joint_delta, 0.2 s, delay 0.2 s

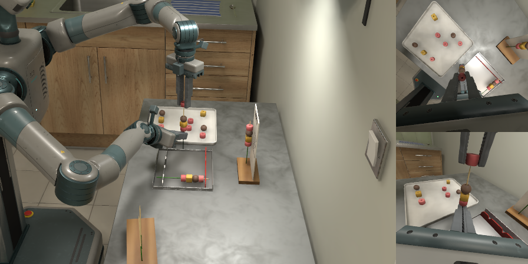R joints 76 47 -92 121 -148 29 50, 638 -29 61, 54 72 -43, 80 -60 0, 2. L joints 110 8 -96 76 110 -92 120, 639 -27 194, 0 0 -100, 80 -60 0, 21. Torso joints 578. Base. Camera 695 -1573 1005, 0 86 -51, 100 2 3

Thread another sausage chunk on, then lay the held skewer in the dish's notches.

R501499497499503502499498 L487503496511489512506498 B500500500
